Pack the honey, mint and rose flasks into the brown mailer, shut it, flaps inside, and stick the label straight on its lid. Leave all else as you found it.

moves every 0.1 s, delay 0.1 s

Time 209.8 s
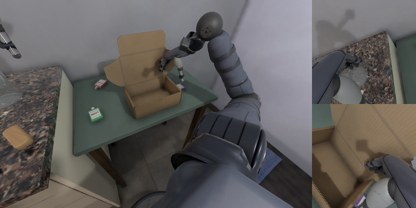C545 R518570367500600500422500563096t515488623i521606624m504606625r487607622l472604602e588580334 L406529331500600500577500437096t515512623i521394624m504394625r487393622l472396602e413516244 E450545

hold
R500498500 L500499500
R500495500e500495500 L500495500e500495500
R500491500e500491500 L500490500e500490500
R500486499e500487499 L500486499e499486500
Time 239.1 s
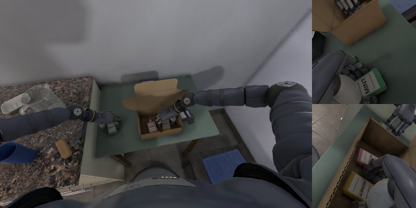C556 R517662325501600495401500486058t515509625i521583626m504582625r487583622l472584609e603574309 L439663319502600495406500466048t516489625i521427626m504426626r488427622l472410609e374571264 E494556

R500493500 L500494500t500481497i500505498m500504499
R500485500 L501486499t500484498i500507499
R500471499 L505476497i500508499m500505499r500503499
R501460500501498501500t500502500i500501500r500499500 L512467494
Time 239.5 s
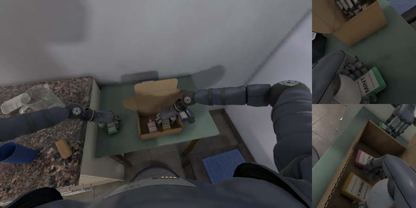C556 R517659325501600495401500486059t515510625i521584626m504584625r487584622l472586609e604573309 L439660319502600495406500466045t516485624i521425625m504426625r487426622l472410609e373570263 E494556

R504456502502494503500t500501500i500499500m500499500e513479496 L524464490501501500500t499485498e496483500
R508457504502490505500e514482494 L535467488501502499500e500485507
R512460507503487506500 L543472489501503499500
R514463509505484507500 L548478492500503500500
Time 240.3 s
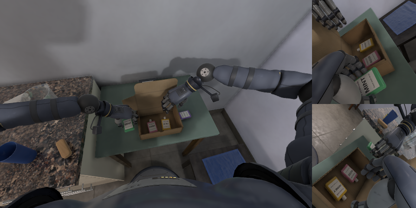C556 R525624331487599504412490454057t515511625i521583626m504583625r487583622l472586609e616561303 L471638314502600497404501471045t516486624i521426625m504426625r487427622l472410609e379564277 E494556

R521476513507483505500 L551502512499501500500e539509539
R520479515507483505500 L546507514500502500500e539510533
R520484517508484504500 L532509510499501500500
R518489519509484503500 L518508506
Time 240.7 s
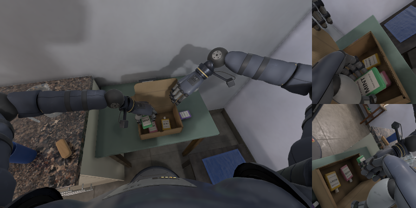C556 R534613337476597509427489432057t515511625i521583626m504583625r487583622l472586609e618558301 L493638319502600495404500473045t516486624i521426625m504426625r487427622l472410609e395568293 E494556

R515497518509485502500 L507505503500500500500
R511503518509486502500
R507505514507489501500
R505505509505493500500
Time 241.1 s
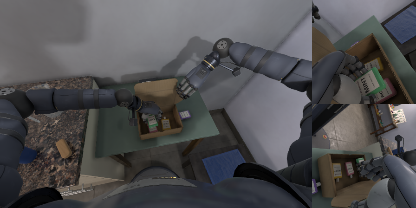C556 R540611345469594516445496416057t515511625i521583626m504583625r487583622l472586609e617558303 L498641321501600495404500473045t516486624i521426625m504426625r487427622l472410609e400570296 E494556

R503503505
hold
R499500499
hold
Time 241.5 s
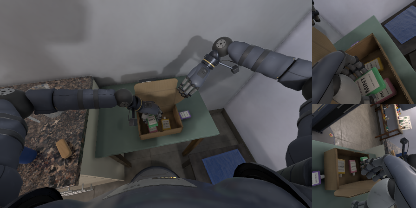C556 R542612348468593518451500413057t515511625i521583626m504583625r487583622l472586609e616558303 L498641321501600495404500473045t516486624i521426625m504426625r487427622l472410609e400570296 E494556

Lt498485498m501505499
hold
L500504499
L500512499
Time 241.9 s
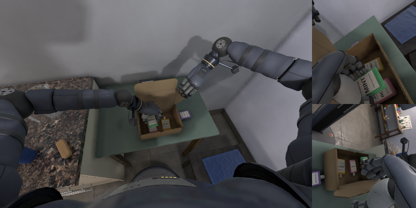C556 R541613348468593518451500413057t515511625i521583626m504583625r487583622l472586609e616558303 L498641321501600495404500473045t515486624i521426625m504426625r487426622l472410609e400570296 E494556

L500522500
L500531500
L500532499
L499526499
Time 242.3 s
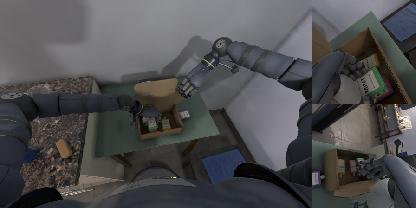C556 R541613348468593518450500413057t515511625i521583626m504583625r487583622l472586609e616558303 L498650321501600495404500473045t515486624i521426625m504426625r487426622l472410609e402575296 E494556

L499517500t500492499i500504499m500503499r500501500
L500508500t501500500i500501500m500501500r500501500
L501503500t500501500i500498500m500498500r500498500l500499499
Lt500502500i500497500m500497500r500497500l500497499
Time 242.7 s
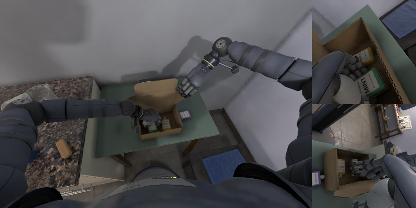C556 R541613348468593518450500413057t515511625i521583626m504583625r487583622l472586609e616558303 L497658321501600495404500473046t515487624i521426625m504426625r487426622l472410609e403580295 E494556

Lt499503500i500496500m500496500r500495500l500495498
Lt500505500i500493500m500493500r500491500l500494498
Lt500502500m500494500l500497499
Li500496500l500501500
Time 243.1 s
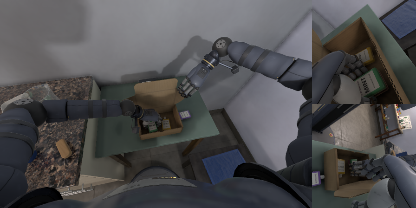C556 R541613348468593518450500413057t515511625i521583626m504583625r487583622l472586609e616558303 L498658321501600495404500473055t515491624i521420625m504421625r487420622l473407608e404580295 E494556

L499496500t500499500m500498500l500504501
L499490500t500499500l500505502
L500478500500501500500l500505501
L500465499500503499500e492478504
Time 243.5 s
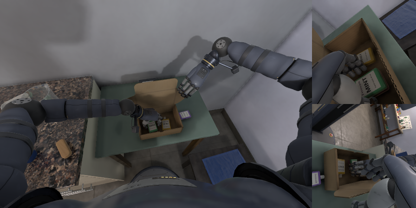C556 R541613348468593518450500413057t515511625i521583626m504583625r487583622l472586609e616558303 L497656321501600495404500473059t515491624i521417625m504417625r487416622l472409608e403579295 E494556

L497456500501506498500t500499500i500501500m500501500r500501500l500504500
L493452500502511496500
L489452501503515495500l500501500
L486454502504517495500
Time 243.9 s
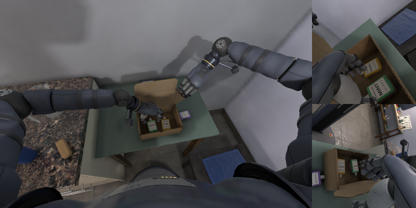C556 R541613348468593518450500413057t515511625i521583626m504583625r487583622l472586609e615558303 L496638321504600497402504483058t515490624i521417625m504417625r487416622l473415609e398569295 E494556

L483458502505517495500
L480463503506517496500
L477469505507517497500
L476474506508517498500
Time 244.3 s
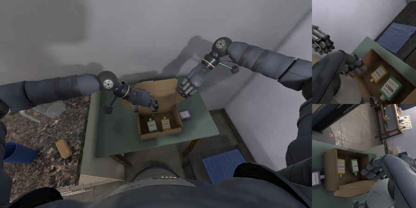C556 R541613348468593518450500413057t515511625i521583626m504583625r487583622l472586609e616558303 L489620322511599503401511509058t515490624i521417625m504417625r487416622l473415609e390563290 E494556

L475480507508516498500e489493490
L475486508509516498500
L475492510510516499500
L476498510511515500500
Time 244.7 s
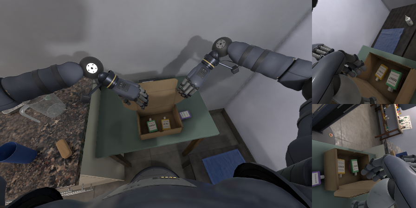C556 R541613348468593518450500413057t515511625i521583626m504583625r487583622l472586609e616558303 L478610325517598513407511535058t515490624i521417625m504417625r487416622l473415609e385560285 E494556

L477503511512514500500
L480507510512513500500
L485508508509510500500
L490506506506506500500
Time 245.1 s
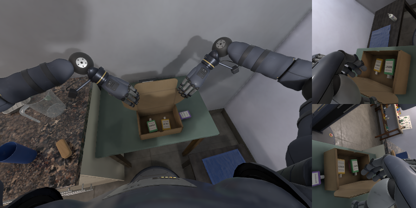C556 R541613348468593518450500413057t515511625i521583626m504583625r487583622l472586609e616558303 L468611330521594525417504555058t515490624i521417625m504417625r487416622l473415609e382562282 E494556

L495503503503503500500
L499501501
hold
hold
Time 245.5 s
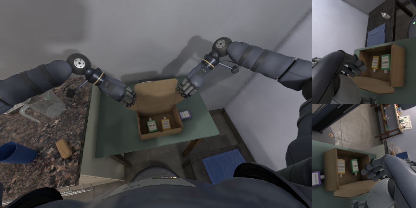C556 R541613348468593518450500413057t515511625i521583626m504583625r487583622l472586609e616558303 L466612332523593529420501560058t515490624i521418625m504417625r487416622l473415609e382563281 E494556

L500500500
R499501501 L501502501
R496504503 L502505504
R493509505 L504509506
R491515506500499500500 L506514508
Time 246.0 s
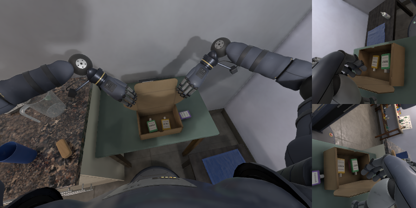C556 R540614349468593518451500413057t515511625i521583626m504583625r487583622l472586609e615559304 L466614333523593529420501560058t515490624i521418625m504417625r487416622l473415609e382563282 E494556

R491518505500500500500 L506517507501499500500e506504506
R492518503501503500500 L506518504501497500500
R494514499501507500500t500502500m500499500r500498500l500497500e502502498 L505514502500493500500t500497500i500501500r500503500l500502500
R496507497500512501500t501510499i500496499m500497499 L505507499500488500500t500491500i500504500m500502500
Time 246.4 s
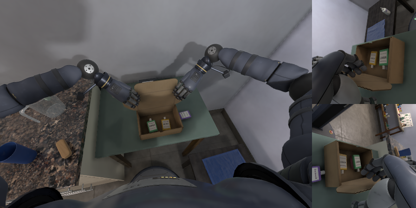C556 R537622350468593519448500414057t515511625i521583626m504583625r487583622l472585609e612562306 L469621336522593530418500557057t515490624i521418625m504417625r487417622l473415609e385565283 E494556

R498501496500515501500t500505500m500495500r500495500l500496500 L504502496500484500500t500495500i500505500m500505500r500505500l500505500
R499500493500517500500i500495500l500499500 L504500494500483500500t499500500i500501500m500502500
R499499492500517500500t500504500m500499500r500495500 L504500493500483500500t500494500i500503500m500501500r500504500l500502500
R499500491500517500500t501512499i500495500m500499500l500499500 L504500493500483500500t501486498i500506499m500502499
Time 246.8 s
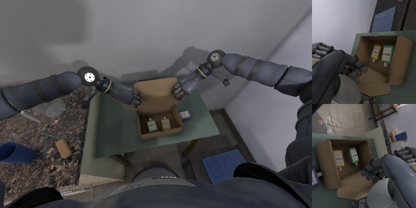C556 R536622348474593526430500429047t515516624i521578625m504578625r487578622l473583609e616561303 L471622335514593534407500537050t514485624i521421625m504420625r487422622l473419609e383565281 E494556

R499500490500517500500t502520496i500492499m500497499 L505500492500483500500t502478496i500510499m500504499l499502500
R498500490500517500500t502524494i499490498m500495499 L506500491500483500500t503476494i500511498m500505499e496492497
R496500490500516500500t501515496i500494499m500497499 L508500492500483500500t502481495i500509498m500506499r500501500
R494500489500516500500t501510498i500494499m500494500r500493500e508493491 L510499492500483500500t501490498i500506499m500507500r500508500l499503500
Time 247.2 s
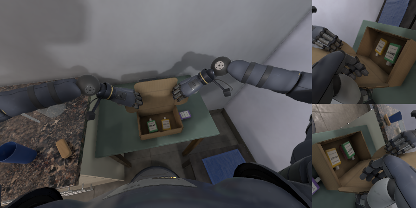C556 R535622345481593532414500449024t516532622i521568624m504574624r487576622l473583609e622560296 L472623331504593537401500512023t516467622i521433624m504425624r487424622l473419609e380563279 E494556

R493500490500517500500e506493493 L511499493500483500500m500506500r500509500
R492500491500518500500i500497500m500495500r500493500l499499500e505492495 L511499495500482500500t500498500i500502501m500505500r500508500l500502500
R490500492500517500500t501511497i500495499m500495499l499499500e503494498 L512499496500483500500t500494499i500503500l500502500
R489500492500515500500t501509497i500497499m500497499l499499500 L514500497500485500500t501495499i500502500l499502500
